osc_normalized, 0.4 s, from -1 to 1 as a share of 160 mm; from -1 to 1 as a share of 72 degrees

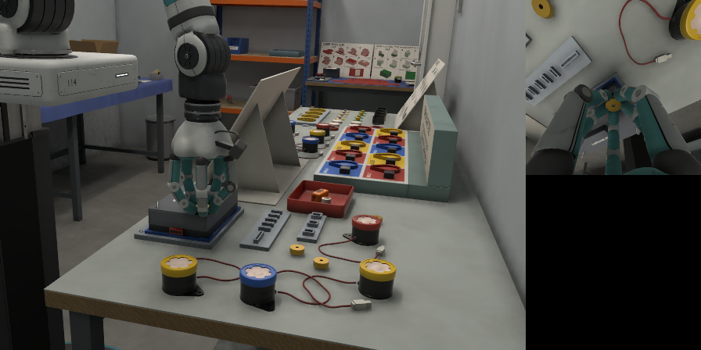R 452 -116 870, 0 0 -100, -100 -2 0, 19, tips 0 -18 146, 16 -8 146, 13 12 145, -10 14 145, -17 -3 146. Base. Camera 758 -904 1168, -24 93 -28, 97 26 4

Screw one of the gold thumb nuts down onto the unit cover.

[0.000, 0.000, 0.000, 0.000, 0.000, 0.000, 0.75, 0.000, -0.063, 0.027, 0.076, -0.055, 0.044, 0.092, 0.039, 0.044, -0.026, 0.081, 0.039, -0.101, 0.015, 0.045, 0.000, 0.000, 0.000]
